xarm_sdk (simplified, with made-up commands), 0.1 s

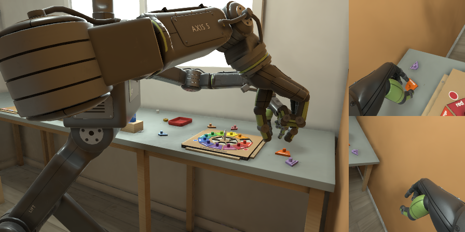R 427 -310 221, 1 0 -100, 100 0 1, 13, tips 15 27 124, 15 67 125, 7 44 74, -10 40 66, -22 39 60. L 600 156 77, -1 -1 -100, -56 83 -1, 13, tips 15 -27 124, 15 -67 125, 6 -43 74, -10 -41 64, -21 -38 59. Base. Camera 239 -786 372, -2 97 -23, 100 2 0
right.set_servo_cartesian([427.1, -309.6, 221.1, 179.6, 0.1, 90.2])
right.set_gripper_position(116)
right.move_thumb(15.0, 27.1, 124.1)
right.move_index(15.4, 66.7, 125.5)
right.move_middle(6.7, 43.9, 74.2)
right.move_ring(-9.8, 40.4, 65.7)
right.move_little(-21.7, 38.5, 59.6)
left.set_servo_cartesian([600.3, 155.7, 77.4, -179.7, -0.8, -145.9])
left.set_gripper_position(114)
left.move_thumb(15.2, -27.2, 124.1)
left.move_index(15.3, -66.9, 125.4)
left.move_middle(6.4, -43.2, 73.9)
left.move_ring(-10.0, -40.7, 63.6)
left.move_little(-21.5, -38.3, 58.5)
base.move(0.0, 0.0, 0.0)

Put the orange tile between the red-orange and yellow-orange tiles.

right.set_servo_cartesian([426.9, -309.6, 221.3, 179.5, 0.1, 90.2])
right.set_gripper_position(114)
right.move_thumb(15.2, 27.0, 124.1)
right.move_index(15.2, 66.3, 125.1)
right.move_middle(6.6, 44.0, 74.3)
right.move_ring(-9.8, 40.4, 65.5)
right.move_little(-21.3, 38.4, 59.1)
left.set_servo_cartesian([628.8, 152.1, 67.2, -179.5, -0.1, -142.9])
left.set_gripper_position(116)
left.move_thumb(15.5, -26.7, 124.1)
left.move_index(15.3, -66.7, 125.4)
left.move_middle(6.3, -43.9, 73.5)
left.move_ring(-10.0, -40.6, 64.9)
left.move_little(-21.5, -39.3, 59.5)
base.move(-0.1, 0.0, 0.0)
